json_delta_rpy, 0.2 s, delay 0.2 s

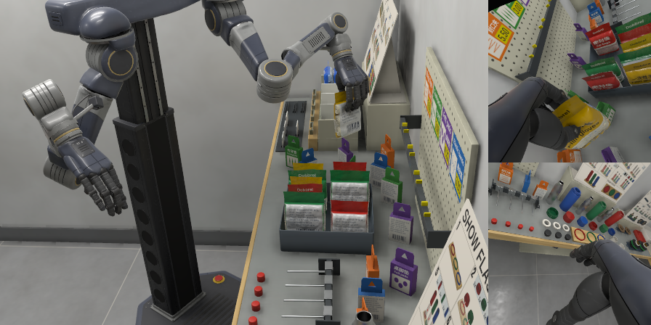R 291 -446 1108, 0 -1 -100, 100 0 0, 96, tips 15 -12 123, 21 106 124, 4 106 125, -13 107 122, -28 104 102. L 424 326 1056, 0 0 -100, -86 51 0, 9, tips 15 -35 124, 21 -59 125, 4 -59 125, -13 -56 122, -27 -56 109. Base. Camera 1200 -979 1708, -60 64 -48, 76 64 -9

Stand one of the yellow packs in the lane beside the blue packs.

{"left": {"position": {"x": -25.4, "y": 41.4, "z": 0.1}, "rotation": {"roll": -0.2, "pitch": -0.2, "yaw": 5.5}, "grip": 0.00, "ring": {"ring_x": -0.2, "ring_y": 0.9, "ring_z": 0.6}}}
